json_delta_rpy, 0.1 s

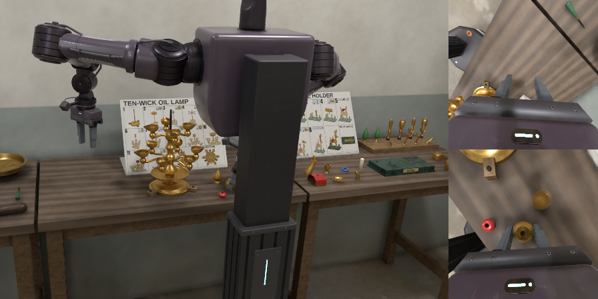R 348 -90 802, 17 30 -94, 87 -50 0, 43. L 432 416 973, 0 0 -100, 83 56 0, 48. Base. Camera -1130 516 1536, 87 -34 -35, -34 -94 6

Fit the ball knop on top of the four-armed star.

{"right": {"position": {"x": -0.5, "y": 1.9, "z": 12.0}, "rotation": {"roll": 0.0, "pitch": -0.3, "yaw": -0.5}, "grip": 0.28}}
